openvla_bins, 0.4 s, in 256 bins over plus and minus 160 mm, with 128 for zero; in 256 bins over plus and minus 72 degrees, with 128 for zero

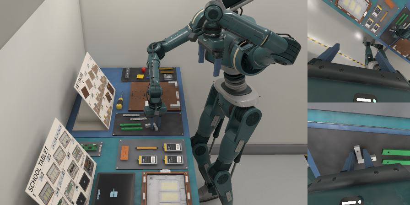R 8 123 1865, 0 85 53, -95 16 -25, 26. L 204 -135 1322, 0 85 53, -34 -50 80, 110. Base. Camera 1109, 0 -85 -53

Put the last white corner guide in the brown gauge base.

128 128 128 128 128 128 0 128 128 128 128 128 128 255 128 128 128
